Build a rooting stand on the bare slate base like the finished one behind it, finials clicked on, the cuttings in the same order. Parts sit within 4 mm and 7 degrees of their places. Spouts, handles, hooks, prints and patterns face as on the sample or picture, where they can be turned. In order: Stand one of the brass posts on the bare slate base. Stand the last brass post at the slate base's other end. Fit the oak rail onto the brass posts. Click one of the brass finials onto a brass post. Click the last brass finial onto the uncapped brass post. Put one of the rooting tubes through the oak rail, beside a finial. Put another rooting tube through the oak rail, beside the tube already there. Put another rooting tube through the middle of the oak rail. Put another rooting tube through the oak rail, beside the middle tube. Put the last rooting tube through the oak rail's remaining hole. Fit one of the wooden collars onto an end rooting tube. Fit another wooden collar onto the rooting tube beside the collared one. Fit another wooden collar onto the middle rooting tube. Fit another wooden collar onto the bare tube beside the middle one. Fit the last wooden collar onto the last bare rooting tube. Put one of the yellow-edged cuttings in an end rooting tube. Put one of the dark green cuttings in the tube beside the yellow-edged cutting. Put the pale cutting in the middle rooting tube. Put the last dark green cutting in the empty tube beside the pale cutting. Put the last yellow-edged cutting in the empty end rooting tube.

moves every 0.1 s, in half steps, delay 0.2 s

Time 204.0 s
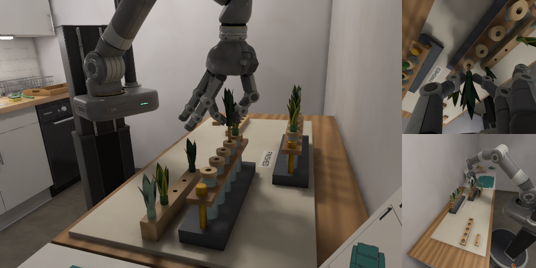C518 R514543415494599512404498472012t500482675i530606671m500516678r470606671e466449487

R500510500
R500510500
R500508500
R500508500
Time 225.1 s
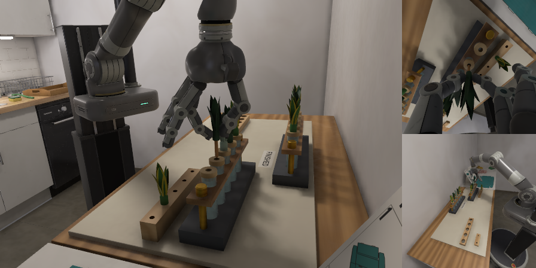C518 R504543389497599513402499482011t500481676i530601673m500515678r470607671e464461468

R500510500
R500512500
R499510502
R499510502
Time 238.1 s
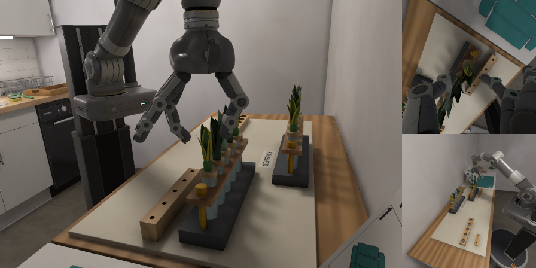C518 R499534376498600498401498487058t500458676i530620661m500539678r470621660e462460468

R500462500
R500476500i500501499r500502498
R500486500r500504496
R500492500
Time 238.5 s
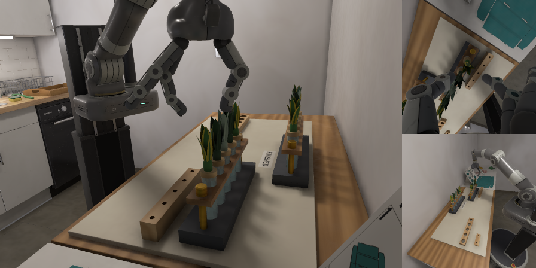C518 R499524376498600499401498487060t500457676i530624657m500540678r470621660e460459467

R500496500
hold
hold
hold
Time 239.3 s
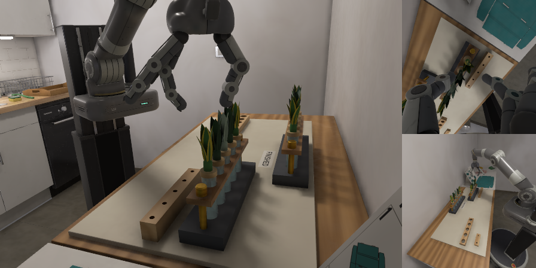C518 R499523376498600499401498487060t500457676i530624657m500540678r470622659e460459467

hold
hold
hold
hold
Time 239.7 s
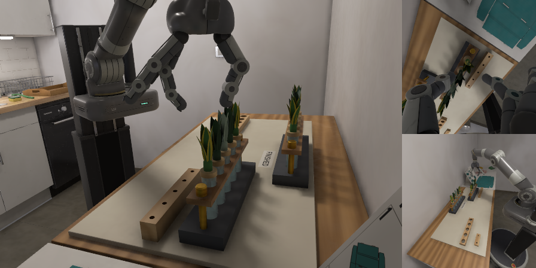C518 R499523376498600499401498487060t500457676i530624657m500540678r470622659e460459467

done
